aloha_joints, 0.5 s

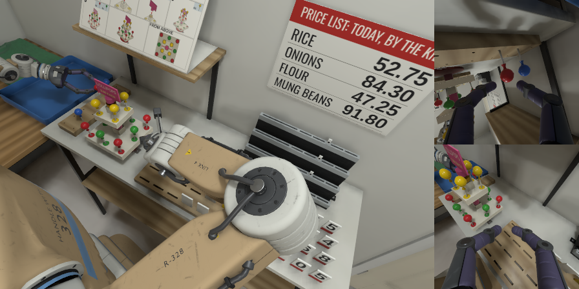R joints 124 22 -118 125 -26 -20 -136, 412 4 1071, 45 62 -64, 81 -59 0, 17, tips 0 -17 146, 0 17 146. L joints 58 74 -98 58 22 57 -22, 478 489 945, 65 -68 -32, 75 62 22, 35, tips 0 26 146, 0 -26 147. Torso joints 509. Base. Camera 118 -365 1617, 55 32 -77, 62 -78 12
[1.014, 1.285, -1.707, 1.019, 0.392, 0.996, -0.378, 0.28, 0.000, 0.026, 0.146, 0.000, -0.026, 0.147, 2.162, 0.386, -2.067, 2.177, -0.448, -0.349, -2.367, 0.14, 0.000, -0.017, 0.146, 0.000, 0.017, 0.146, 0.509, 0.000, 0.000, 0.000]

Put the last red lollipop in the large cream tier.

[0.967, 1.289, -1.688, 1.046, 0.404, 0.920, -0.350, 0.28, 0.000, 0.026, 0.146, 0.000, -0.026, 0.147, 2.162, 0.386, -2.067, 2.177, -0.448, -0.349, -2.367, 0.14, 0.000, -0.017, 0.145, 0.000, 0.017, 0.146, 0.509, 0.000, 0.000, 0.000]
